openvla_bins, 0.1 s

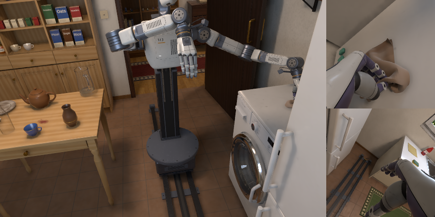R 121 -174 1054, 7 83 56, 15 55 -82, 96, tips 15 -12 123, 21 106 124, 4 106 125, -13 107 122, -28 104 102. L 772 -40 1383, 7 82 56, -21 -54 82, 0, tips 15 -33 123, 21 -49 125, 3 -49 125, -13 -51 122, -28 -53 110. Base. Camera 1678, -7 -83 -56

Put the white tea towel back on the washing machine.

128 128 128 128 128 128 255 128 128 128 128 128 128 128 128 128 128 128 128 128 128 128 127 128 128 128 128 128 104 128 134 128 128 125 127 128 123 128 129 124 128 129 125 127 128 128 128
